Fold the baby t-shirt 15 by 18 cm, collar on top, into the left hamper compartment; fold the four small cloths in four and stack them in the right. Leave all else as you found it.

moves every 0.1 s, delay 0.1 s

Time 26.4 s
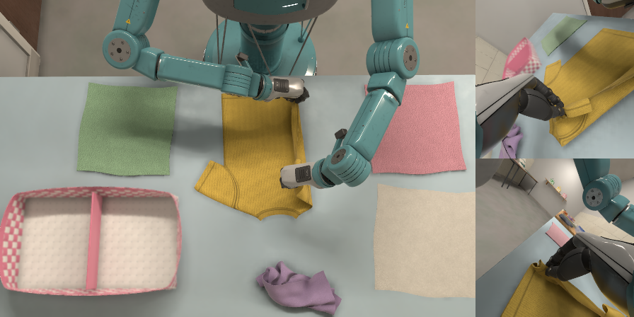C576 R534803368532595500595468500000t515538625i521549625m508550626e428766387 L530794310509600501599491506000t516460625i522448626m503452626e582749370

R494503500501499494500 L481510499
R494505500500500495500 L484513500500501499500
R495505500500500495500 L487514500500501498500
R495504500500500495500 L490513499500501498500
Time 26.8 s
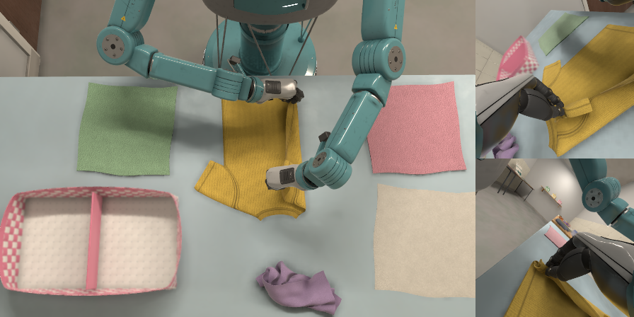C576 R532805368540592501592460501000t515538625i521549625m508550626e424767390 L523800310512599501599488505000t516460625i523448626m503452626e574748370

R496504499500500495500 L493513499e488495500
R498504500500500496500 L495512500500501499500e492495500
R499504500500500497500 L497510500e494497500
R499504500500500498500 L498508500e495498500
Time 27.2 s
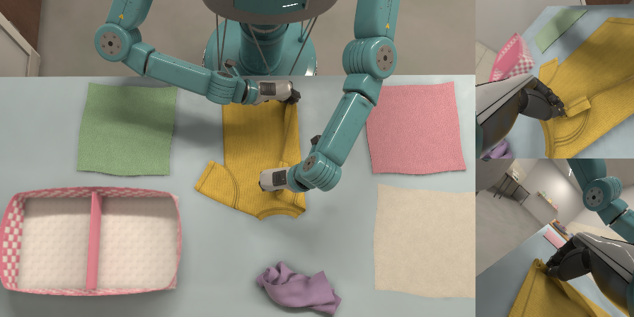C576 R531806368545589501589455501000t514538625i521549625m508550626e423769393 L521804310513599501599487504000t516460625i523448626m503452626e570747370

R500502500500500498500 L500506500
R500501500
L500501500
hold
